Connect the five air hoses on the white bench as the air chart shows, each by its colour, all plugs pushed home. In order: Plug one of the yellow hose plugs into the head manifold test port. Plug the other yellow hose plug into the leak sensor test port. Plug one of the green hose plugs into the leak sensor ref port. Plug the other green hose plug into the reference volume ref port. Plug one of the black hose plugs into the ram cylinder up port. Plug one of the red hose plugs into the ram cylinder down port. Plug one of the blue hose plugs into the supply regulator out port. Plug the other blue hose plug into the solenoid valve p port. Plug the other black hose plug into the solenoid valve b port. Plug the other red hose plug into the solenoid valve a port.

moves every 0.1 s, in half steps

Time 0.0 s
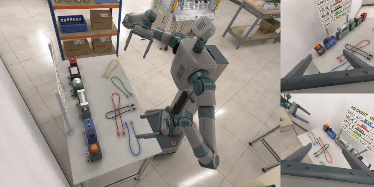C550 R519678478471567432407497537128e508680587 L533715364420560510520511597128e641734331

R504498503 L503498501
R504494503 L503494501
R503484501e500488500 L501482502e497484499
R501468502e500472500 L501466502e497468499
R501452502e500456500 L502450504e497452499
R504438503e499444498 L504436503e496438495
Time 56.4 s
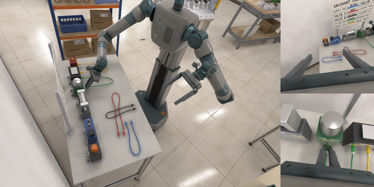C550 R434777479456588482462500592012e459717576 L572683401427560466465511593128e681702430

hold
hold
R483496497
R475496494497500504500
R470496493
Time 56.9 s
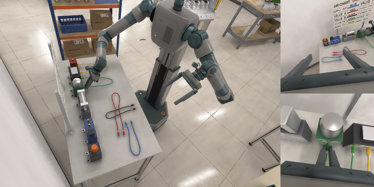C550 R432777479456588482462500592012e459716576 L572683401427560466465511593128e681702430

R470496493
R470496493498502505500
hold
hold
hold
R488496499497500504500
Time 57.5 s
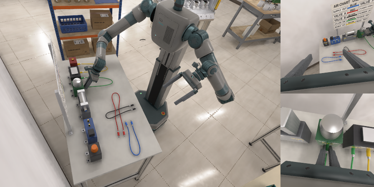C550 R431777478456588482462500593012e459716575 L572683401427560466465511593128e681702430

R496498502499500503500
R502498504
R504498505
R504498505
R504498505
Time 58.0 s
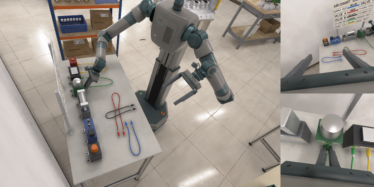C550 R431777478456588482462500593012e459716576 L571684401427560466465511593128e681702430

hold
R504498505
hold
hold
R502498504
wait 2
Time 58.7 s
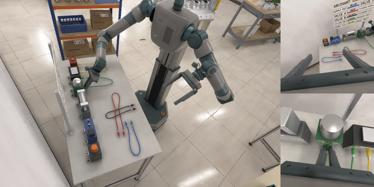C550 R431777478455587482462500592012e459716576 L572683401427560466465511593128e681702430

hold
R502498504500500500517
hold
hold
hold
R504492503
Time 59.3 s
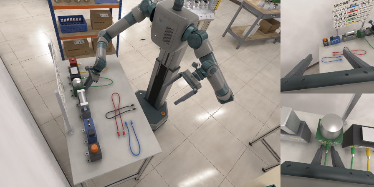C550 R431777478455587482462500592029e459716576 L572683401427560466465511593128e681702430

R515472508
R526452512499494498500
R533436513499480498500
R538434510500466500500
R546444502500458500500
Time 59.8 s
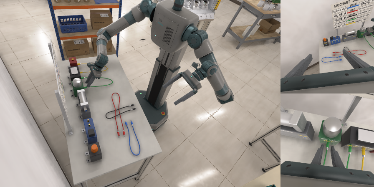C550 R436769480457588478454500589029e457714579 L572683401427560466465511593128e681702430

R554460491500452500500
R558474483500452500500
R558484478500450500500
R557492476500450500500
R555496475498450501500
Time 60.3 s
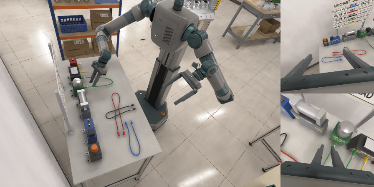C550 R446763477465587466430500571029e454710583 L572683401427560466465511593128e681702430

R551498477497450499500
R551498477497450499500
R548498476499450498500
R548498476500450500500
R547500477500450500500
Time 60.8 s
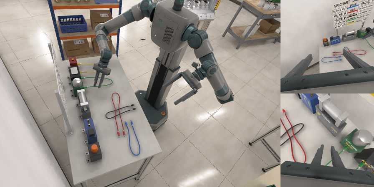C550 R456763471479587456410500543029e452708584 L572683401427560466465511593128e681702430

R548500479497450499500e486478494
R545500478497452499500
R544500481497452499500
R544500481499450498500
R543500479499450498500
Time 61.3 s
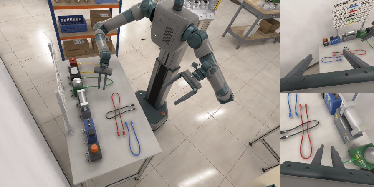C550 R466764466497587451400500506029e449704583 L572683401427560466465511593128e681702430

R543498479499450498500
R543500479500450500500
R543498479498450501500
R539500483498456501500
R526498489
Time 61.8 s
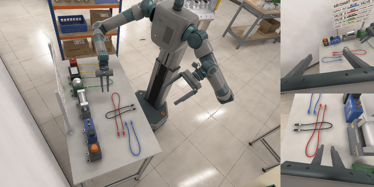C550 R475764462514587452404500472029e448701577 L572683401427560466465511593128e681702430

R513498496499486498500
hold
hold
hold
hold
